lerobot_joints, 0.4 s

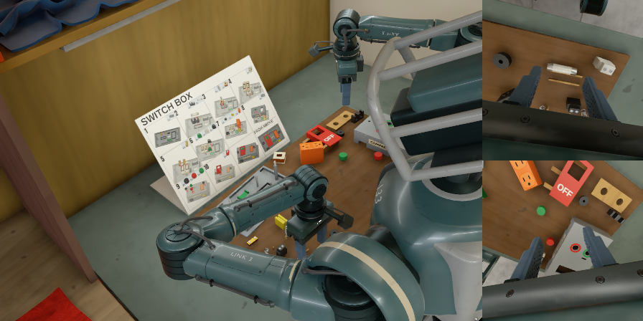R joints 111 56 -104 84 -78 95 -14, 502 -352 203, 0 1 -100, 67 -74 -1, 57. L joints 86 23 -96 125 82 -86 102, 298 38 61, 0 0 -100, 0 100 0, 60. Torso joints 394. Base. Camera -182 577 957, 61 -47 -64, -68 -72 -12
{"right_j1.pos": 110.6, "right_j2.pos": 55.8, "right_j3.pos": -103.5, "right_j4.pos": 84.4, "right_j5.pos": -78.5, "right_j6.pos": 94.9, "right_j7.pos": -14.3, "right_grip.pos": 51, "left_j1.pos": 85.5, "left_j2.pos": 23.4, "left_j3.pos": -96.4, "left_j4.pos": 124.8, "left_j5.pos": 82.2, "left_j6.pos": -85.9, "left_j7.pos": 101.6, "left_grip.pos": 54, "t1.pos": 394.2, "forward.pos": 0.0, "left.pos": 0.0, "turn_left.pos": 0.0}

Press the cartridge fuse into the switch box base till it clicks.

{"right_j1.pos": 106.4, "right_j2.pos": 56.0, "right_j3.pos": -105.0, "right_j4.pos": 71.1, "right_j5.pos": -80.9, "right_j6.pos": 91.6, "right_j7.pos": -4.2, "right_grip.pos": 51, "left_j1.pos": 85.5, "left_j2.pos": 23.4, "left_j3.pos": -96.4, "left_j4.pos": 124.7, "left_j5.pos": 82.3, "left_j6.pos": -85.9, "left_j7.pos": 101.6, "left_grip.pos": 54, "t1.pos": 394.1, "forward.pos": -0.1, "left.pos": -0.2, "turn_left.pos": 0.0}
